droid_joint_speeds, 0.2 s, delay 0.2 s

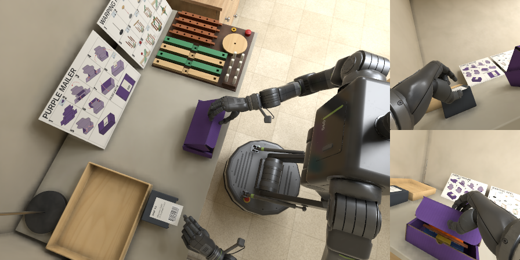R joints 7 22 -36 132 -4 -52 48, 413 -20 155, 45 48 -75, 83 7 55, 35, tips 16 25 124, 21 74 126, 4 75 125, -12 75 122, -28 74 110. L joints -24 50 3 92 9 42 53, 409 376 99, 74 -53 -41, -47 2 -88, 15, tips 15 -25 125, 15 -68 126, 6 -44 75, -10 -40 66, -22 -39 59. Torso joints 323. Base. Camera 403 314 999, 9 -30 -95, -95 -30 0

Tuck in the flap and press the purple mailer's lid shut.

[-0.45, -0.17, 0.17, -0.23, -0.65, 0.94, 0.05, 0.88, 0.001, 0.014, -0.002, 0.000, -0.010, -0.002, 0.000, -0.011, 0.001, 0.000, -0.006, -0.003, -0.001, -0.005, 0.000, -0.01, 0.00, 0.00, -0.02, 0.00, 0.02, 0.00, 0.84, 0.000, 0.000, 0.000, 0.000, 0.000, 0.000, 0.000, 0.000, 0.000, 0.000, 0.000, 0.000, 0.000, 0.000, 0.000, 0.000, 0.000, 0.000, 0.00]
